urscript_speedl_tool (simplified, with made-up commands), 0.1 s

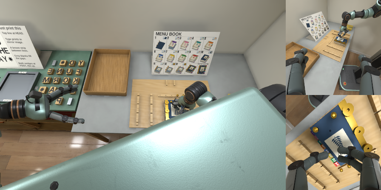R 231 731 263, 0 100 0, -83 0 56, 20, tips 0 -20 131, 12 17 130, -12 17 131. L -256 460 190, 80 50 32, 37 0 -93, 126, tips 0 75 145, 12 -74 147, -12 -74 147. Base. Camera 816, 0 90 44, 100 0 0

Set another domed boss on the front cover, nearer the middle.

right: speedl(in_tool([-0.230, 0.127, 0.064, 0.00, 0.00, 0.00]), a=5)
right: rq_move(218)
right: set_thumb([0.000, 0.000, 0.000])
right: set_index([0.000, 0.000, 0.000])
right: set_middle([0.000, 0.000, 0.000])
left: speedl(in_tool([-0.001, -0.006, 0.002, 0.00, 0.00, 0.00]), a=5)
left: rq_move(0)
left: set_thumb([0.000, 0.000, 0.000])
left: set_index([0.000, 0.000, 0.000])
left: set_middle([0.000, 0.000, 0.000])
set_base([0.000, 0.000, 0.00])
